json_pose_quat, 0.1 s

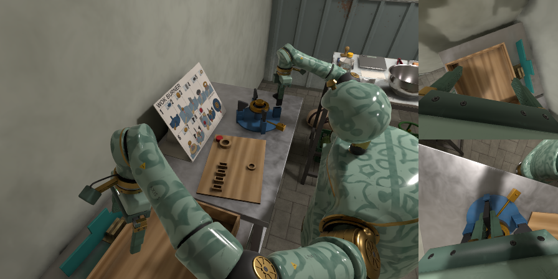R 381 -558 147, 1 1 -100, -48 88 0, 10. L 551 388 308, 17 29 -94, 84 -54 -2, 110. Base. Camera 246 588 815, 32 -69 -65, -92 -40 -3
{"right": {"position": [0.381, -0.558, 0.147], "rotation": [0.004, -0.247, 0.969, 0.003], "gripper": 0.010}, "left": {"position": [0.551, 0.388, 0.308], "rotation": [0.090, -0.865, -0.471, -0.146], "gripper": 0.110}, "base": [0.000, 0.000, 0.000]}

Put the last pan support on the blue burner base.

{"right": {"position": [0.383, -0.559, 0.142], "rotation": [0.003, -0.247, 0.969, 0.002], "gripper": 0.000}}
